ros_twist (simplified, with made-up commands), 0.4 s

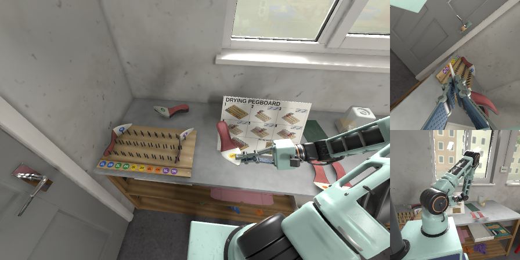R 342 -1 215, 0 95 -32, 38 30 87, 3. Base. Head 6 49. Camera -2 143 757, 66 7 -75, 10 -99 0

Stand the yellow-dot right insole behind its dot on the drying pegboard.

twist: {linear: {x: 0.115, y: 0.083, z: 0.016}, angular: {x: -0.35, y: -0.71, z: 0.97}}
gripper: {position: 0.000}
cmd_vel: {linear: {x: 0.000, y: 0.000}, angular: {z: 0.000}}
head: {pan: 0.00, tilt: 0.00}
